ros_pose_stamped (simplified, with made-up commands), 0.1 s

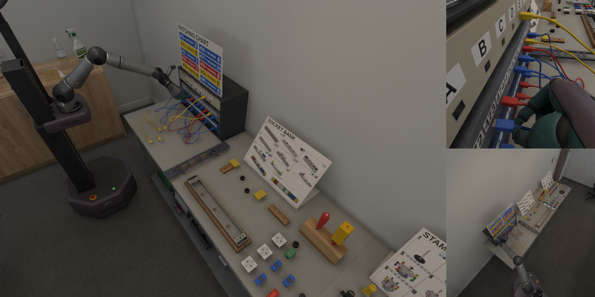R 737 -277 937, 60 -3 -80, -4 -100 1, 0, tips 11 41 124, 16 57 126, 7 44 63, -10 42 56, -22 41 51. Base. Camera 161 -1588 1842, 40 59 -70, 84 -55 2
pose: {position: {x: 0.7372, y: -0.2766, z: 0.9369}, orientation: {x: 0.949, y: -0.018, z: 0.315, w: 0.009}}
gripper: {position: 0.0000}
thumb: {thumb_x: 0.0114, thumb_y: 0.0411, thumb_z: 0.1235}
index: {index_x: 0.0157, index_y: 0.0572, index_z: 0.1264}
middle: {middle_x: 0.0065, middle_y: 0.0445, middle_z: 0.0628}
ring: {ring_x: -0.0103, ring_y: 0.0420, ring_z: 0.0563}
little: {little_x: -0.0218, little_y: 0.0413, little_z: 0.0508}
base: {forward: 0.0000, left: 0.0000, turn_left: 0.000}

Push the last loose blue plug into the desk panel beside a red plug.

pose: {position: {x: 0.7464, y: -0.2678, z: 0.9389}, orientation: {x: 0.947, y: -0.010, z: 0.320, w: 0.003}}
gripper: {position: 0.0005}
thumb: {thumb_x: 0.0163, thumb_y: 0.0541, thumb_z: 0.1191}
index: {index_x: 0.0190, index_y: 0.0391, index_z: 0.1198}
middle: {middle_x: 0.0065, middle_y: 0.0446, middle_z: 0.0623}
ring: {ring_x: -0.0107, ring_y: 0.0423, ring_z: 0.0560}
little: {little_x: -0.0211, little_y: 0.0405, little_z: 0.0514}
base: {forward: -0.0001, left: 0.0000, turn_left: 0.000}
